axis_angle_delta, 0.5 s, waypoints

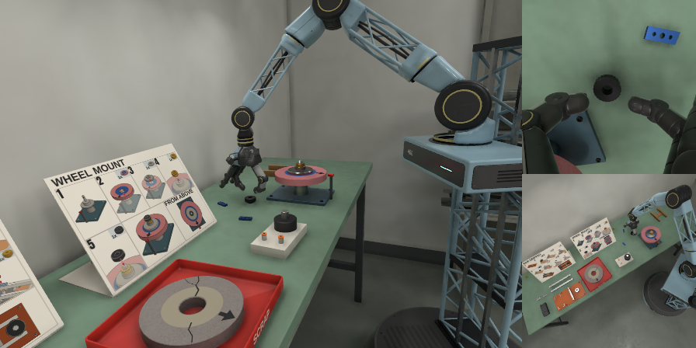R 703 -227 47, -1 0 -100, 75 -66 -1, 50, tips 0 -38 160, 30 122 159, 0 35 161, -30 125 157. Camera 636 943 439, 2 -96 -27, -100 0 -6

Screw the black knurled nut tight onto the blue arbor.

position: 0.0 0.1 -3.8; rotation: 0.02 0.00 -1.00 0.5; gripper: 4.8; thumb: 0.0 0.1 -0.1; index: 0.0 0.3 -0.3; middle: 0.0 -0.1 -0.1; ring: 0.0 0.0 0.0
